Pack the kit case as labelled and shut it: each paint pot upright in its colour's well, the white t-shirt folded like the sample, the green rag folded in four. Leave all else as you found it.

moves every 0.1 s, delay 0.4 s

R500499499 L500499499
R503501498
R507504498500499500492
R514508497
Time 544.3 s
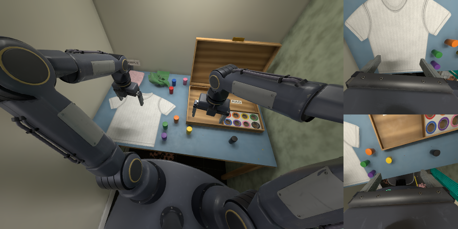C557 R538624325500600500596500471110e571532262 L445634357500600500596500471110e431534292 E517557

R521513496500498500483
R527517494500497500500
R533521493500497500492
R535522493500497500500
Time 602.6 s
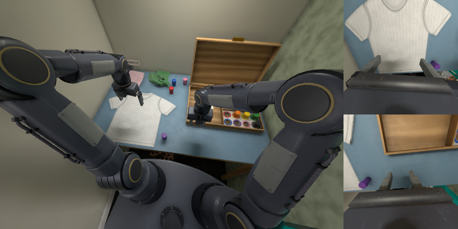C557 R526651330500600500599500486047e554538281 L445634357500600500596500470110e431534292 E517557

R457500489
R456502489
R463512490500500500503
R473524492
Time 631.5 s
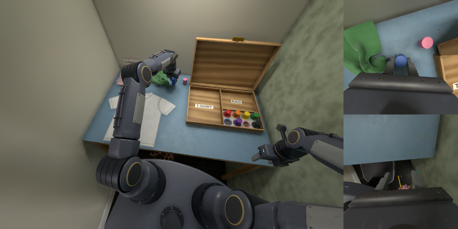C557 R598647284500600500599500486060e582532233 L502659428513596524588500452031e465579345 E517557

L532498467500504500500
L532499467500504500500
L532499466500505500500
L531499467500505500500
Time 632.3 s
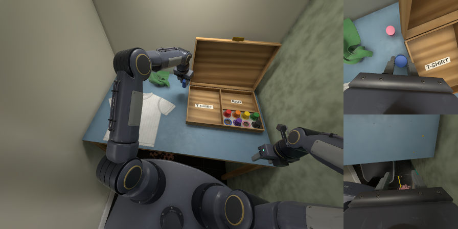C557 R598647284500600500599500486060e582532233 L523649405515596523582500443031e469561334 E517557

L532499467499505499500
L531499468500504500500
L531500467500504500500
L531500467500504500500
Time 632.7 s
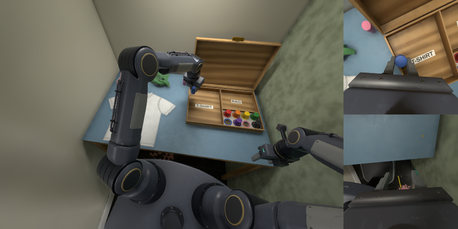C557 R598647284500600500599500486060e582532233 L535649392517596522579501439031e474558331 E517557

L531499467500504500500
L532498467500504499500
L532499467500505499500
L531500466500505500500
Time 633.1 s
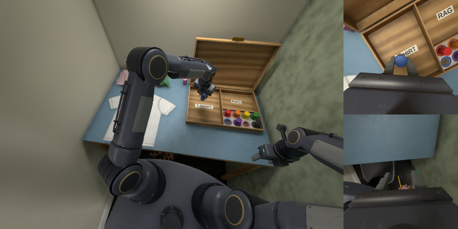C557 R598647284500600500599500486060e582532233 L551649377518596520574500433031e483555325 E517557

L530499467500504500500
L531499467500504499500
L532501467500505499500
L529504470501504500500
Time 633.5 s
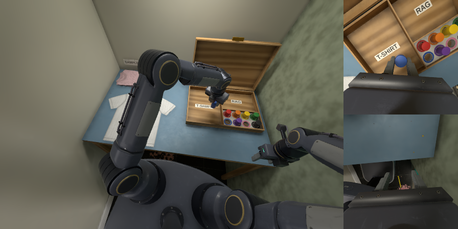C557 R598647284500600500599500486060e582532233 L563649364520596519570500429031e490555321 E517557

L523514477500503500500
L514522488
L508521495
L504513498
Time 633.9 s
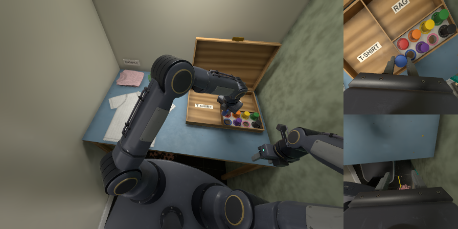C557 R598647284500600500599500486060e582532233 L577649350521596518565500424031e498555316 E517557

L500505499
hold
hold
hold
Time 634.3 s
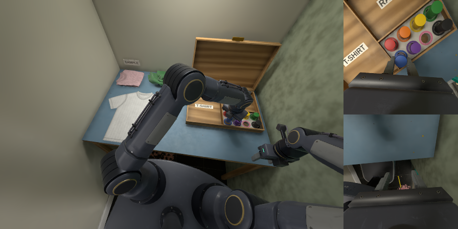C557 R598647284500600500599500486060e581532233 L583658346521596518564500423031e506560314 E517557

L499499499
hold
L499501499
L499504499501500500500
L499505499e501503503
L499505499
L499505500
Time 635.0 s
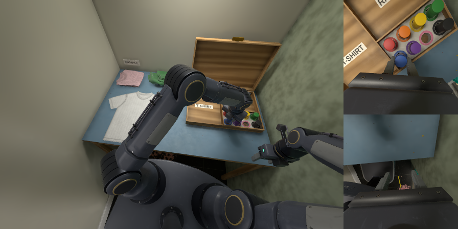C557 R598647284500600500599500486060e581532233 L583659345522596518564500423031e507561314 E517557

L499505500
L499504500
L499504499
L499505499
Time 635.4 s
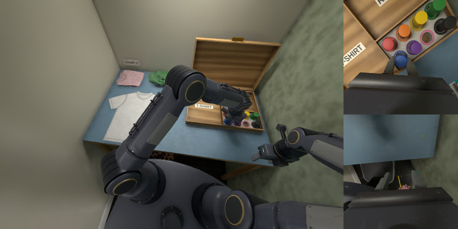C557 R598647284500600500599500486060e581532233 L583661345521596518564500423031e507563314 E517557

L499505499
L499504500
L499502500
L499499500
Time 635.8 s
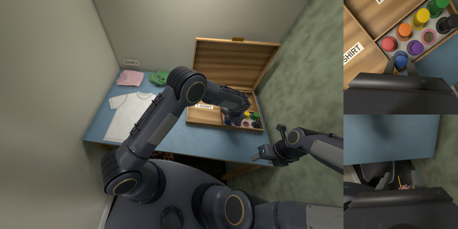C557 R598648284500600500599500486060e581532233 L583664345521596518564500423031e508564315 E517557

hold
hold
L499499499
hold
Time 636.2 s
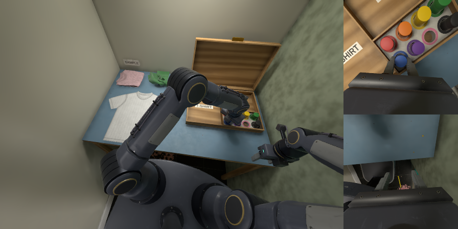C557 R598647284500600500599500486060e582532233 L583665345521596519564500423031e509564315 E517557

hold
L499499499500500500510
L499499499500500500506
hold
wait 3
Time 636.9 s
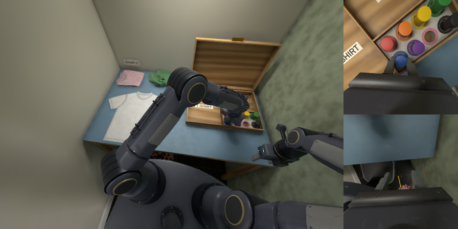C557 R598647284500600500599500486060e581532233 L583665345521596518564501423031e509564315 E517557

hold
L498495499
L498489499
L497478498
L494471499
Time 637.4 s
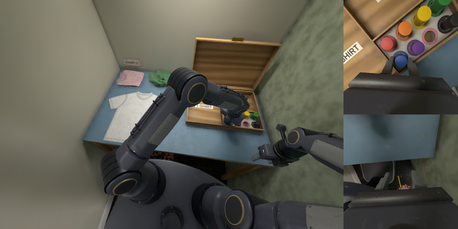C557 R598647284500600500599500486060e581532233 L583665345521596518564501423037e509564315 E517557

L485470508501502498500
L475478517501503497500
L470487524501504496500
L468494527502505496503
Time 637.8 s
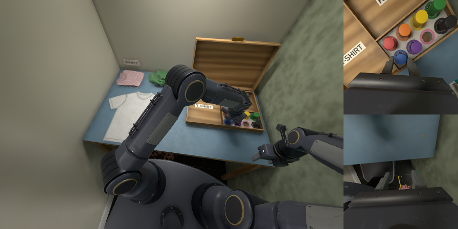C557 R598648284500600500599500486060e581532233 L582657345521596519564501423037e505560314 E517557

L467498529502505497500
L466498529502505497500
L467498528502505496500
L468498528502505495500
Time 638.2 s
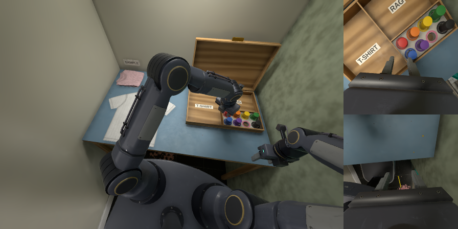C557 R598647284500600500599500486060e582532233 L572651353527595519560499420037e496555317 E517557

L467499529502505496500
L467499528502504496500
L468498528503504496500
L467498528503505496500
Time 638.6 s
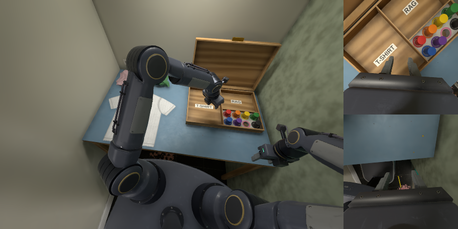C557 R598647284500600500599500486060e582532233 L557650367534592520553498415040e478553326 E517557

L468498528502505496500
L467498528502505496503
L468498528502505496500
L467498529502505496500
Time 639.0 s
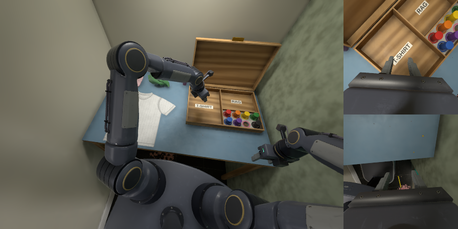C557 R598647284500600500599500486060e582532233 L543650379541589520547499412040e463556331 E517557

L468499527502504496500
L467499528502504496500
L469499528502505496500
L471500530503505496500
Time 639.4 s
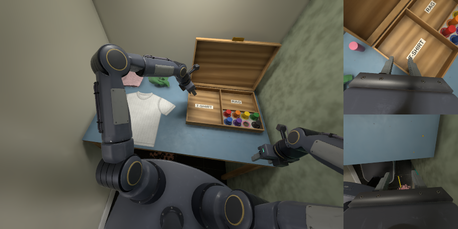C557 R598647284500600500599500486060e582532233 L531649390547586520541498409043e452560335 E517557

L479504534502505496500
L489508537502506496500
L501512539502505496500
L509514537502504497500
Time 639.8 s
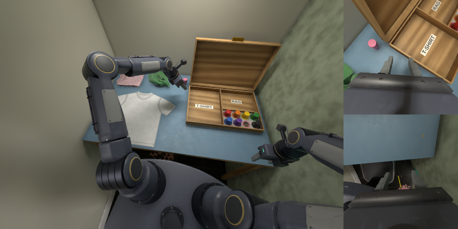C557 R598647284500600500599500486060e582532233 L516649405554582519534499406043e436571339 E517557

L512513533501504497500
L511512529501503497500
L508508520501502498500
L505504512
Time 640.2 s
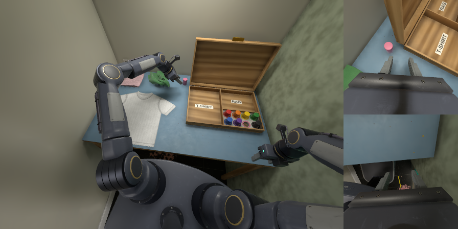C557 R598647284500600500599500486060e582532233 L514653419559579516527500404043e438584345 E517557

hold
hold
hold
hold
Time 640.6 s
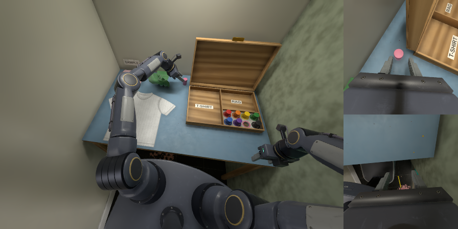C557 R598647284500600500599500486060e582532233 L519658430563577514522499402043e452600351 E517557

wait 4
L500500499
L501501500
L502502500
L503503500
L503504500
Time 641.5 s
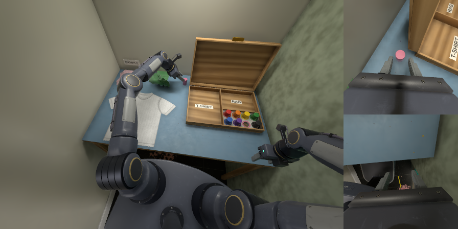C557 R598647284500600500599500486060e582532233 L519658431563577514522500403043e452601351 E517557

L503504500
L503503500
L503503499
L503504499
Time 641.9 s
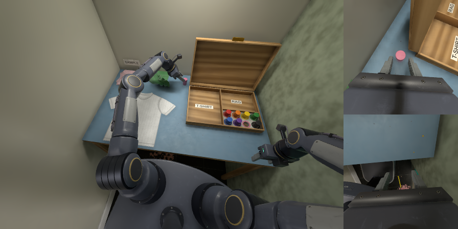C557 R598647284500600500599500486060e582532233 L520660431563577514522500403043e454602351 E517557

L503504500
L504503500
L504503500
L503504500
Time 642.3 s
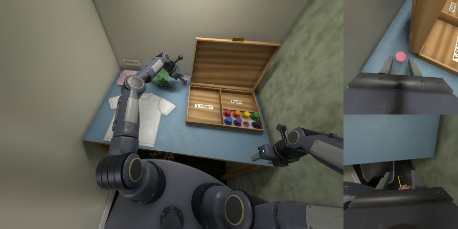C557 R598647284500600500599500486060e582532233 L521662432563577514522500403043e456604351 E517557

L503504500
L503503500
L502503500
L502503500
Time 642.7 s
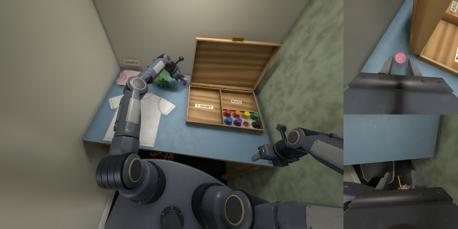C557 R598647284500600500599500486060e582532233 L523664432563577514522500403043e458606352 E517557

hold
hold
hold
L500499499501500500496
